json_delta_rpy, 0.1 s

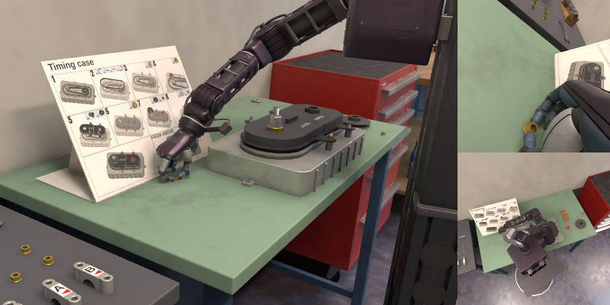R 458 58 -1, 0 0 -100, 53 85 0, 5, tips 15 26 90, 15 50 92, 5 37 59, -8 33 53, -18 33 48. Base. Camera 63 1064 455, 24 -91 -33, -96 -28 7

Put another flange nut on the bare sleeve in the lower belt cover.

{"arm": {"position": {"x": -1.1, "y": -1.6, "z": 14.0}, "rotation": {"roll": 0.1, "pitch": 0.0, "yaw": 1.0}, "grip": 0.00}}
